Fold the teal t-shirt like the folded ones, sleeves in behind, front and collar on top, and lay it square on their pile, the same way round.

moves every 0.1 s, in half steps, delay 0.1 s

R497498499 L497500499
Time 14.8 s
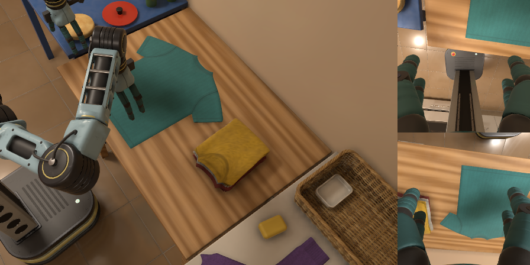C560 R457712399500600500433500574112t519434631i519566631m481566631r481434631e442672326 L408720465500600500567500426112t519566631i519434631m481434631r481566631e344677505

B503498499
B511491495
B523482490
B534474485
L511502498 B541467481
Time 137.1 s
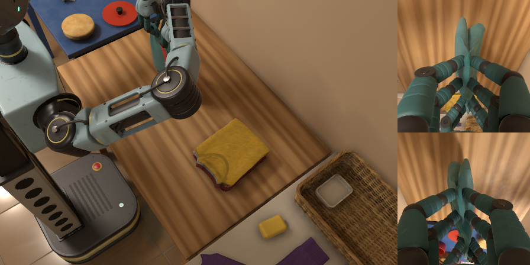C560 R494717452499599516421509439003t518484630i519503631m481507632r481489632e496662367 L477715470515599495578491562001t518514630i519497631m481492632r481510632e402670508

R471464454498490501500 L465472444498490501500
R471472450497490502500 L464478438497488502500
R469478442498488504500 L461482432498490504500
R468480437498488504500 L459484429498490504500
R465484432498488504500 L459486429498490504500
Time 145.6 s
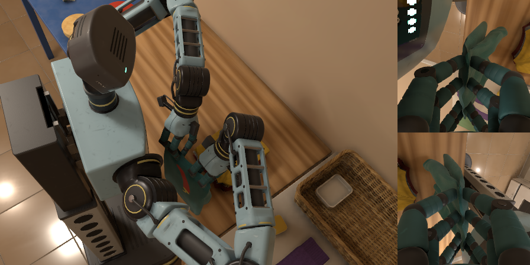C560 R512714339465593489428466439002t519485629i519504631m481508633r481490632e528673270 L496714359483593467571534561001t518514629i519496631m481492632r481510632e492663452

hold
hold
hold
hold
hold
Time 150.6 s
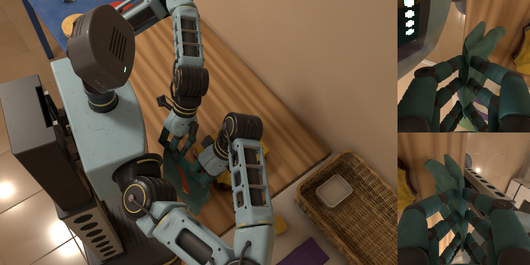C560 R512715339465593489428466439002t519485629i519504631m481508633r481490632e529673270 L495715359483593467572534561001t518514629i519496631m481492632r481510632e492664452

R496532514 L497532515
R497534515 L498534517500502500500
R503534517 L501534518
R506534518 L504534519
R508532518 L508532518
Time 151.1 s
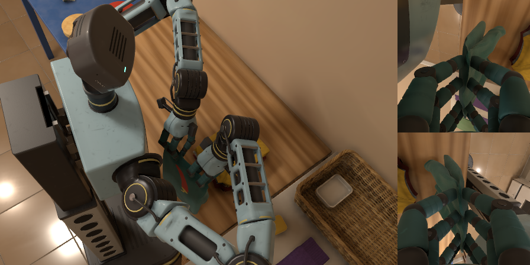C560 R512721342465593489428466439002t519485629i519504631m481508633r481490632e531674272 L495721362483593467572534560001t518514629i519496631m481492632r481510632e492666455

R513532518 L514532520502500499500
R519532521501502497500 L520532523
R526530524 L526530524
R530526529 L530528529501500497500
R534522531502500496500 L534524531
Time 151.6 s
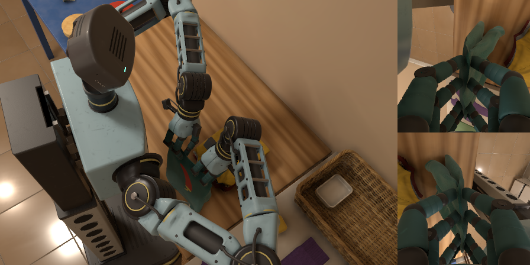C560 R515728346465593489428466440002t519485629i519504631m481508633r481490632e534674276 L499728366483593468572534560001t519514629i519496631m481492632r481510632e492670458

R535516533e518490531 L535516533502500496500
R535510533 L535510533
R537506532502500496500 L536506535502500496500
R538504534 L538504534502500496500
R539502535504502495500 L539502535
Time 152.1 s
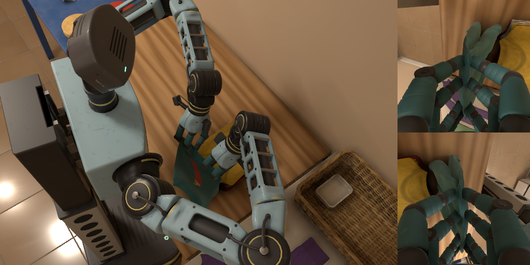C560 R523732352466594490428467439002t519485629i519504631m481507633r481490632e538673282 L506732372484594469573532561001t519514629i519496631m481492632r481510632e491672461

R539502535 L539502535502500496500
R536502535 L538502534
R535502533502500496500 L537502532502500496500
R535504533 L535504533
R534504531 L534506531
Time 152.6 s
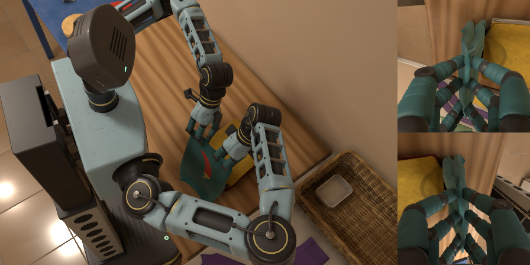C560 R531732359468594492427470439002t519485629i519503631m481507632r481490632e541672288 L514732379486594470573530561001t519514629i519496631m481492632r481510632e489674464

R533506529 L531506530502500499500
R532506528501500497500 L530506529
R529506527 L529506527
R527506523502500496500 L528506525501500497500
R525506523 L525508523
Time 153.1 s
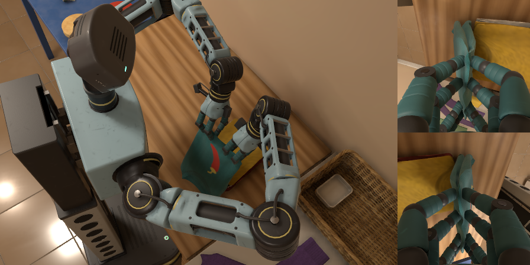C560 R538734365469595492427471439002t519485629i519503631m481507632r481490632e544673294 L521734385487595471573529561001t519514629i519496631m481492632r481510632e489675466

R524506521 L522508522
R521506520 L520506519502500499500
R517506518 L519506517
R511504512 L511504512502500499500
hold
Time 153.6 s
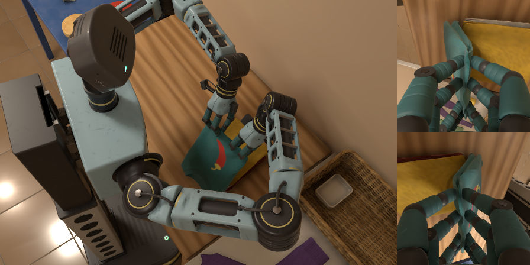C560 R543735369470595493427472438002t519485629i519503631m481507632r481490632e545673299 L527735389487595472574528562001t519514629i519496631m481492632r481510632e488677466

hold
L498498501
hold
hold
hold
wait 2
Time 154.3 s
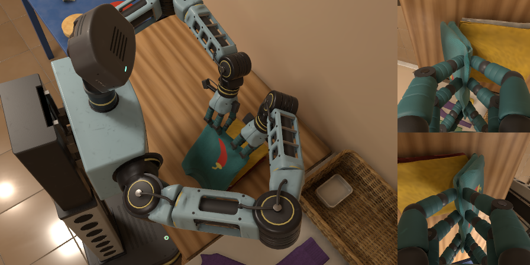C560 R544735370470595493426472438002t519485629i519503631m481507632r481490632e546673300 L528735390488595472574527562001t519514629i519496631m481492632r481510632e488677467

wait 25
R503502505 L503502505
R509506511e503496517 L509506511498500501500
R515510514 L515512514
R520514519498500501500 L520514519
R521516520 L523516519498500501500
R524518521498502501500 L524518521497500502500
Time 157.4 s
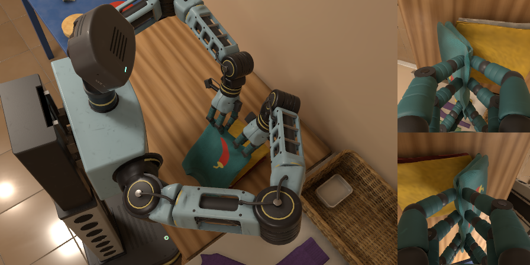C560 R546737372470595493427472438002t519485629i519503631m481507632r481490632e546673302 L530737392487595471574528562001t519514629i519496631m481492632r481510632e489678467

R525520523498502501500 L525520523
R527522523499500503500 L526522524497500502500
R528524525499500503500 L527524526
R528528525498500504500 L527528526498500504500
R528530525 L528530525
